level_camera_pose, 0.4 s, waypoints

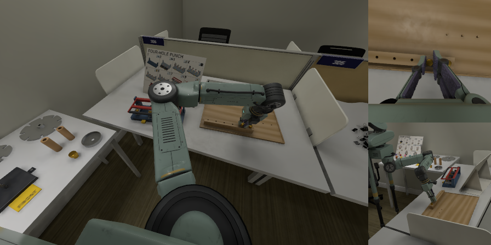R 311 479 432, 6 93 36, 98 0 -18, 15. Base. Head 12 48. Camera 543, 0 74 67, 100 0 0
R578620358506593536598500482015 B500500500 E500500

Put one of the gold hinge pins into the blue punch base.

R577619356512574566598501481012
